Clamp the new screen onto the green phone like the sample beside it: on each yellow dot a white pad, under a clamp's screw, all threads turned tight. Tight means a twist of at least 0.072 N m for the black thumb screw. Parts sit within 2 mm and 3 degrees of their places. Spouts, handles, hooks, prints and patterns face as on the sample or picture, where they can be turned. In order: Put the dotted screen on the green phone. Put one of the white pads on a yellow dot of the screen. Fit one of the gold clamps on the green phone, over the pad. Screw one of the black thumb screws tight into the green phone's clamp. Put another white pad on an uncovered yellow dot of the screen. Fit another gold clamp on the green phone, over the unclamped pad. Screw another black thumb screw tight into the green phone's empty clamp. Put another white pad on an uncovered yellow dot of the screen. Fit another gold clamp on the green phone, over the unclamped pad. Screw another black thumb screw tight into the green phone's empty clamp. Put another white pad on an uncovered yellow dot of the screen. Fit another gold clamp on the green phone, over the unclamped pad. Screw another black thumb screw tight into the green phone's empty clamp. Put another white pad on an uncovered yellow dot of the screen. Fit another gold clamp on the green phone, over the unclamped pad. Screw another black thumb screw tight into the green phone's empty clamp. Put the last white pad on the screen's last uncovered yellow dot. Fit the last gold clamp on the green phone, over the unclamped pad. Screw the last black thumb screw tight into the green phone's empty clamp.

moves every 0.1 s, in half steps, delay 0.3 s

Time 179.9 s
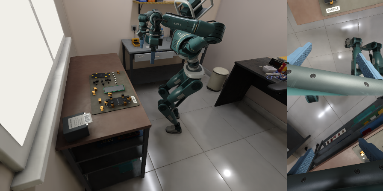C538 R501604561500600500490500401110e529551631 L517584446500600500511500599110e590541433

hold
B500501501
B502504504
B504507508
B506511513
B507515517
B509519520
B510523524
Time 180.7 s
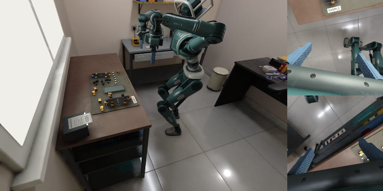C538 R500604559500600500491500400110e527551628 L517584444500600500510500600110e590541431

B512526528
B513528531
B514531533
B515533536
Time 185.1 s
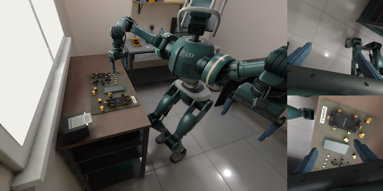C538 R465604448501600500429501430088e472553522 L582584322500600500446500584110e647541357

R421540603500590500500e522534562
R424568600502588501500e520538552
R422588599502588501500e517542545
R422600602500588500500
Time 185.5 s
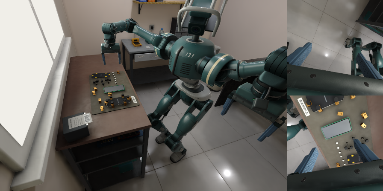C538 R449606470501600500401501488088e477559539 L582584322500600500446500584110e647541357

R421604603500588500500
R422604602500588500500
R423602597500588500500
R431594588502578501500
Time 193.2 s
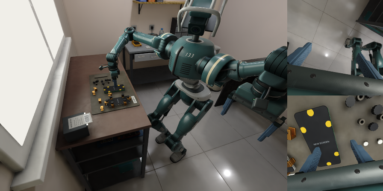C538 R449653479501600500467500594069e476574543 L582584322500600500446500584110e647541357

R500502518
R499500507500500500500
hold
hold
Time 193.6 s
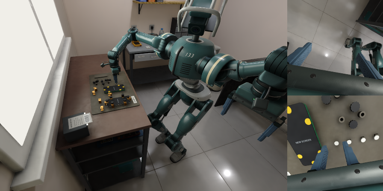C538 R449653489501600501467499594033e482577552 L582584322500600500446500584110e647541357

hold
R500506500
R500512500
R498516499
R498518499
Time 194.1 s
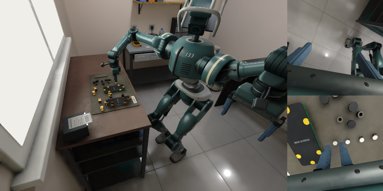C538 R449653490500600501467499594021e482577553 L582584322500600500446500584110e647541357

R500516500
R500514500
R500508500
hold
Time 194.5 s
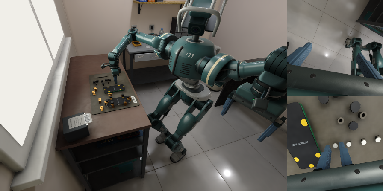C538 R449657489501600501467499594021e482577552 L582584322500600500446500584110e647541357

hold
R500500500500502500487
hold
R500500500500500500500
hold
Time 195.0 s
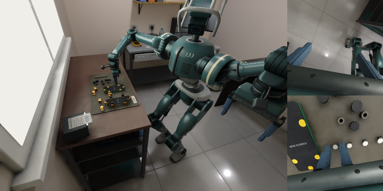C538 R449658489501600501467499594021e481578552 L582584322500600500446500584110e647541357

hold
hold
R507490495
R516480487
R537478468
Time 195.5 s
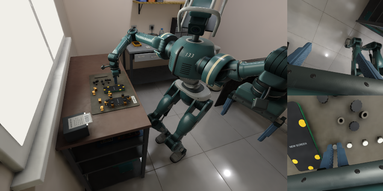C538 R449658489501600501467499595011e481578552 L582584322500600500446500584110e647541357

R558484451
R567492443
R565498445
R547500461
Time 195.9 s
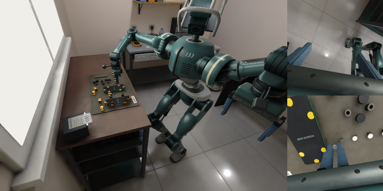C538 R455654485500600501468499595011e481577551 L582584322500600500446500584110e647541357

R526500480
R511500493
R503500497
hold
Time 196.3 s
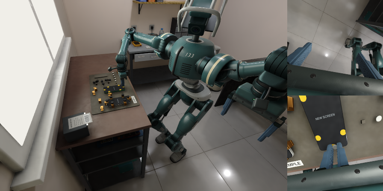C538 R466654475500600501468499595011e477576545 L582584322500600500446500584110e647541357

hold
R500504500
R500508500
R500510500
R500510500
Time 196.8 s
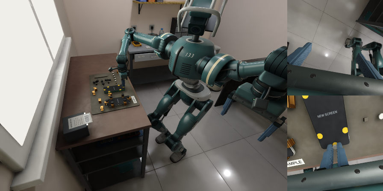C538 R467654474500600501468499595011e476576544 L582584322500600500446500584110e647541357

hold
R500504500500500500506
hold
hold
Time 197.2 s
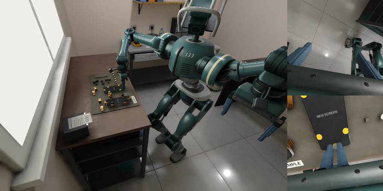C538 R467656474500600501468499595011e476576544 L582584322500600500446500584110e647541357

hold
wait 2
R495488496500502500500
R490478487500506500500
R474470466500518500500
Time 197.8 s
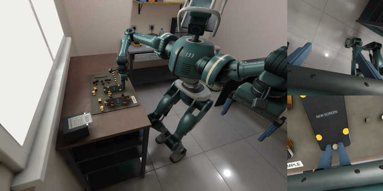C538 R467656474500600501467499595017e476577544 L582584322500600500446500584110e647541357

R456472446500528500509
R438480427500538500500
R432494416500542500500
R436500420500540500500e473490413
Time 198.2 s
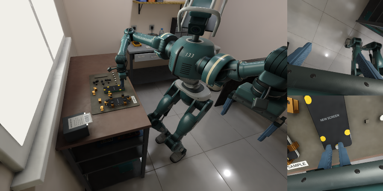C538 R464652471500600501473499596017e475575541 L582584322500600500446500584110e647541357

R448500434500534500500
R464498458499524502500
R482500480499512502500
R492500494
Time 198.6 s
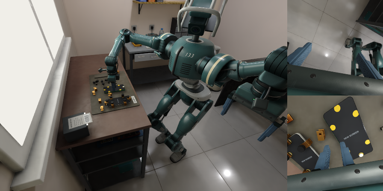C538 R451650455501600501501499600026e468573524 L582584322500600500446500584110e647541357

hold
hold
hold
hold
